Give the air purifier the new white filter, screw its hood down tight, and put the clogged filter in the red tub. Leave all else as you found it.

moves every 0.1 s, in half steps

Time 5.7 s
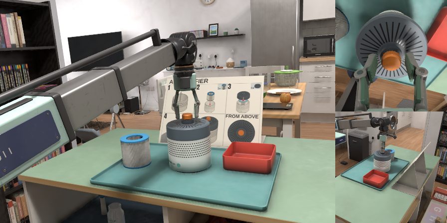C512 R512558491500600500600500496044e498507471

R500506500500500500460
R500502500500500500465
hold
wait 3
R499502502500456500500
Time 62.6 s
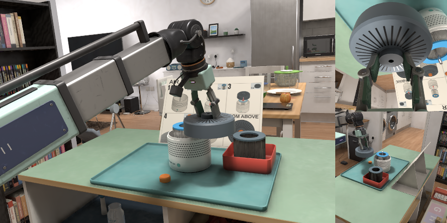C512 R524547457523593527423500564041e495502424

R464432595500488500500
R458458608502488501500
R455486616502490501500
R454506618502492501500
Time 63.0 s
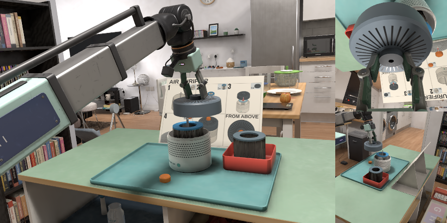C512 R518538474521593529419500558041e491494439

R461520603500494500500
R468524581500494500500
R481518549
R490508524
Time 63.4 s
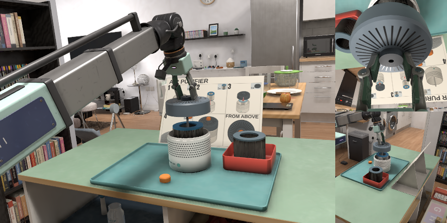C512 R512542489520594529417500556041e487496453

hold
hold
hold
R500524500
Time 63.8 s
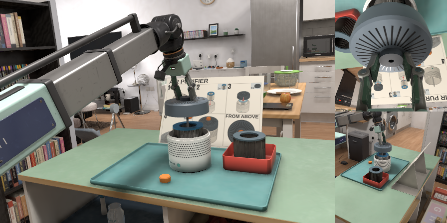C512 R511542490520593530417500555041e487496453

R500548500
R500564500
R500564500
R499554497
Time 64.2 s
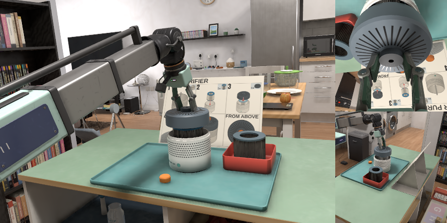C512 R511552490520593530417500555041e487504453

R501546498
R500536500
R500530500
R500524500
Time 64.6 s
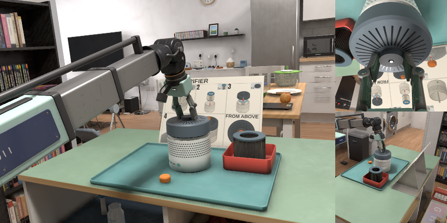C512 R511559490520593530417500555041e487511453

R498518499
R498514499
R500512500
hold
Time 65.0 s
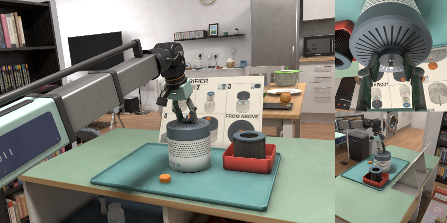C512 R511561490520593530417500555041e487513453

hold
R500504500500500500516
hold
hold
hold
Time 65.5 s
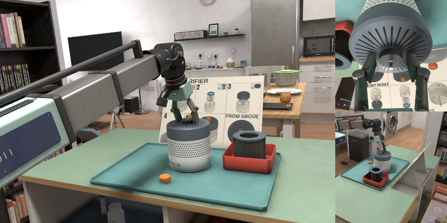C512 R511561490520593530417500555057e487514453

R500496500500500500496
R498468499
R496440495499500502500
R481436474495500504500
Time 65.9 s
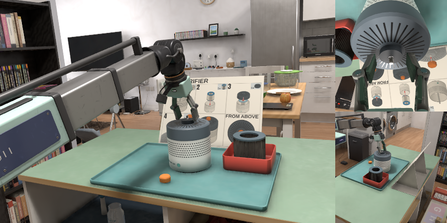C512 R511557490520594529417500555053e486510453

R464454449491500506500
R445492425486500510500
R435524412484500511500
R433556411480498513500
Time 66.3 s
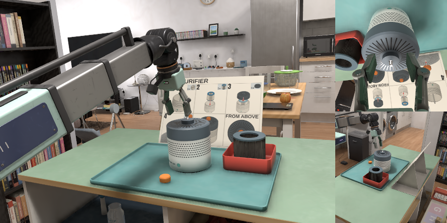C512 R503553479515596523417500556053e482506446

R436578415477498514500
R446596428476498516500
R455606441476500516500
R467616455479500515500
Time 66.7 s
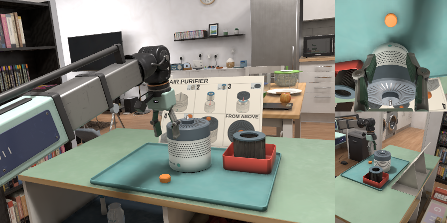C512 R494568466507599511416500555053e476517440

R477618469481500512500
R486608481485500509500
R492586490
R498554496495500504500
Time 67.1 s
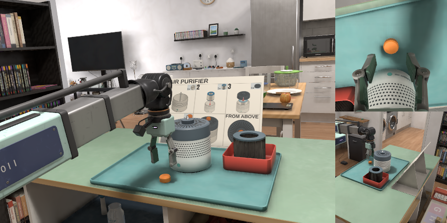C512 R490587462501600501416500555053e476533440

hold
R500508500
hold
hold
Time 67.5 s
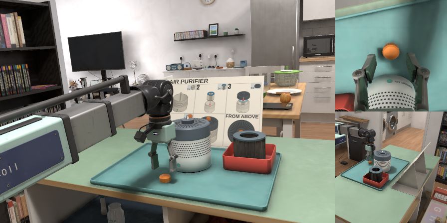C512 R490590462500600500416500555053e477535441

R498520499
R499538497
R499544497
R501536498
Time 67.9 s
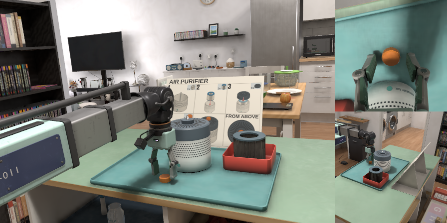C512 R490596461500600500416500555053e477540440

R500526500
R500518500500500500460
R500512500500500500460
R500506500500500500460
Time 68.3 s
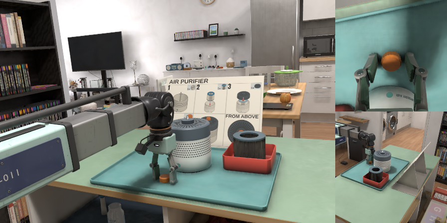C512 R490599461500600500416500555040e477543440

R500504500500500500460
R500502500500500500468
hold
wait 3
R500468500500476500500
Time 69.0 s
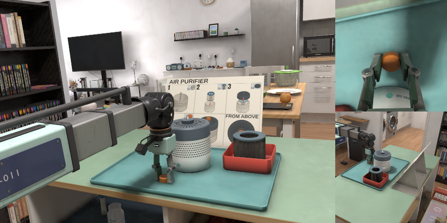C512 R490599461500600500416500554032e477543440

R500434500500450500500
R502404501500424500500
R502398504500408500500
R504402505500398500500
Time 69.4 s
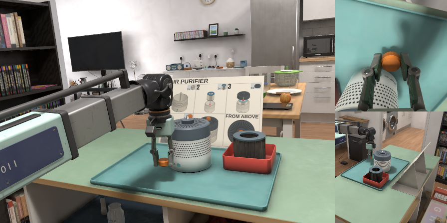C512 R491584462500600501401500513032e477532441

R505406508500394500500
R508412510498394499500
R509418513498394499500
R512422515500394500500
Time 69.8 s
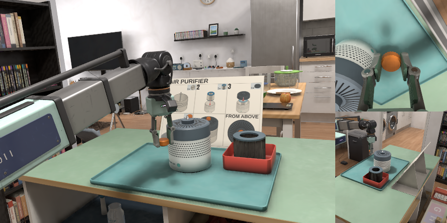C512 R492569463500600500412500453032e478519443

R513424517500394500500
R517428522500394500500
R521430527500394500500
R527436536500394500500
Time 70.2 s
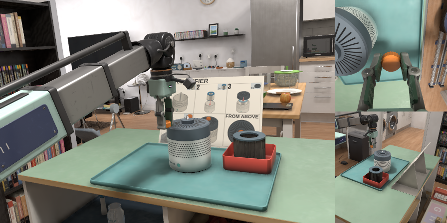C512 R495556467500600500456500410032e481507447

R532440544500394500500
R540454553500394500500
R548468563500394500500
R556488573500394500500
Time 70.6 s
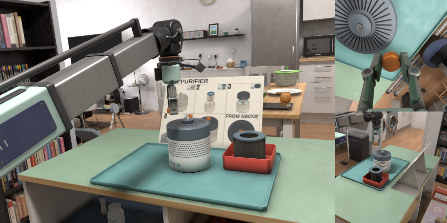C512 R502549477500600500517500401032e487500455

R559506580500396500500
R555520575500412500500
R547526565501432498500
R531522541501458498500
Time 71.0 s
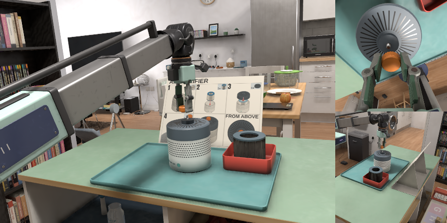C512 R511552489500600500562500421032e496501468

hold
hold
hold
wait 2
R501504503
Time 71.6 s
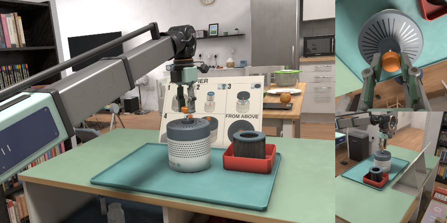C512 R512553490500600500566500425032e498502470

R502508504
R502512504
R502514504
R502514501
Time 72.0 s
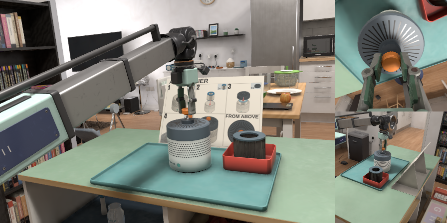C512 R512554491500600500566500425032e498503471

R500514500
R500514500
R500514500
R500514500
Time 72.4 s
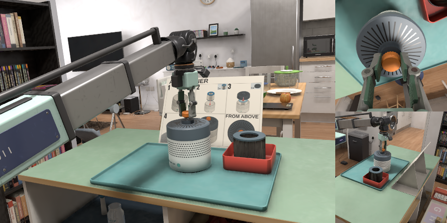C512 R512557491500600500566500425032e498506471

hold
hold
R500504500500546500500
R500504500500592500500
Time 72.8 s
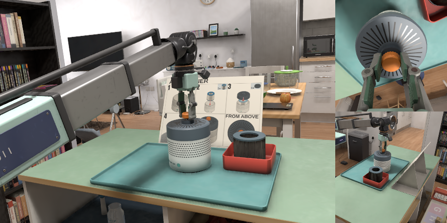C512 R512557491500600500562500421032e498506471

R500504500500626500500
R500504500500636500500
R500504500500640500500
R500504500500642500500
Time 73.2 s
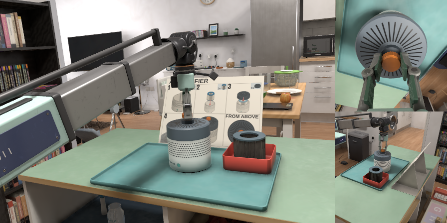C512 R512557491500600500491500400032e499506471

R499504502500642500500
R499504502500642500500
R501504503500642500500
R501504503500642500500
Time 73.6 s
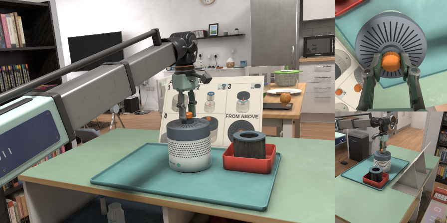C512 R512558490500600500421500439032e499507471

R501504503500642500500
R502504504500642500500
R502504504500642500500
R502504504500644500500
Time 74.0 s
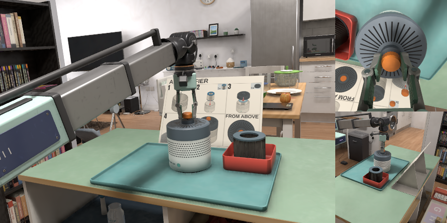C512 R512558490500600500401500517032e499507470

R502504504500644500500
R504504505500642500500
R504504505500642500500
R504504505500642500500
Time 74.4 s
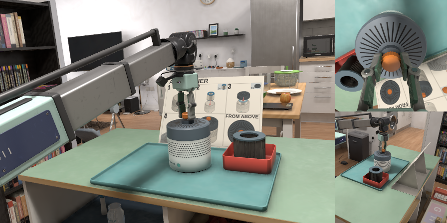C512 R511558490500600500445500584032e498507470

R505504503500642500500
R505504503500642500500
R505504503500642500500
R506504502500644500500
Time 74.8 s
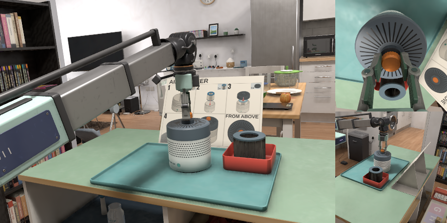C512 R511558491500600500524500597032e498507470

R504504500500644500500
R504504500500642500500
R504504500500642500500
R504504500500642500500
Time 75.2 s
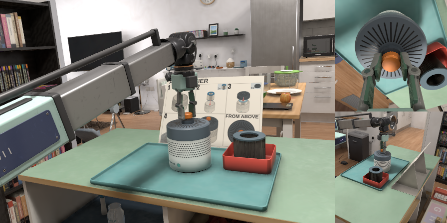C512 R512558491500600500588500548032e498507471

R504504498500642500500
R504504498500636500500
R504504498500598500500
hold
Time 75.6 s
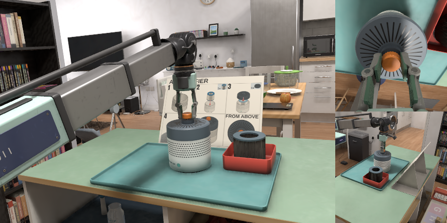C512 R512558491500600500597500474032e498507471

hold
R501504498
hold
hold
R500500500
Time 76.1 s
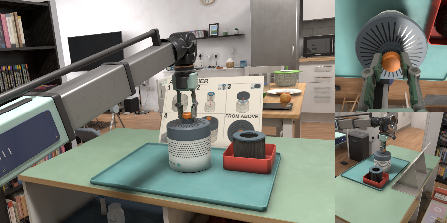C512 R512558491500600500594500466032e498507471

hold
hold
hold
R500500500500500500514
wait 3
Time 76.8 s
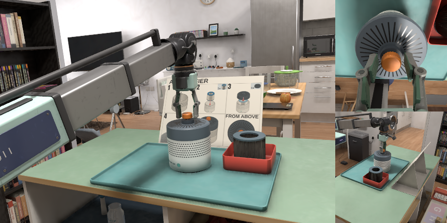C512 R512558491500600500594500466046e498507471

hold
hold
R500502500500484500500
R501502498500442500500
R501504498500398500500
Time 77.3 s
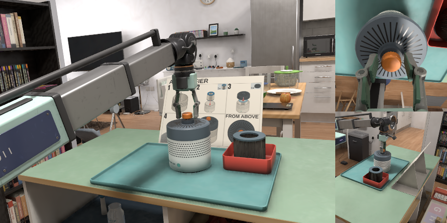C512 R512558491500600500597500477046e498507471

R501502498500372500500
R500500500500362500500
R500500500500358500500
R500500500500358500500
